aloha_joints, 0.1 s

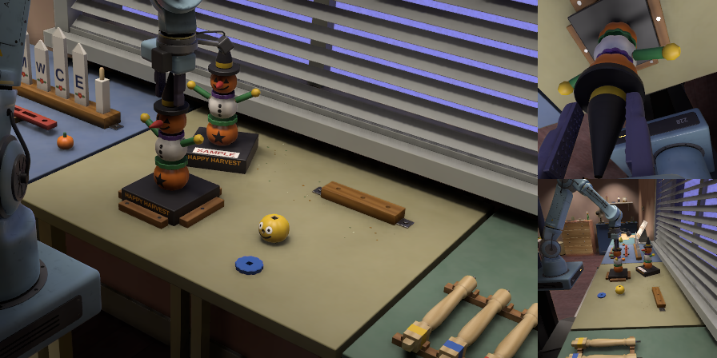R joints -33 22 -41 116 3 57 157, 478 0 214, 0 0 -100, -19 -98 0, 41. Torso joints 485. Camera -616 -949 817, 73 50 -46, 58 -81 5
[-0.570, 0.376, -0.712, 2.030, 0.060, 0.992, 2.742, 0.56, 0.485]

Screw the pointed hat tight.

[-0.553, 0.374, -0.697, 2.027, 0.054, 0.991, 2.692, 0.64, 0.485]
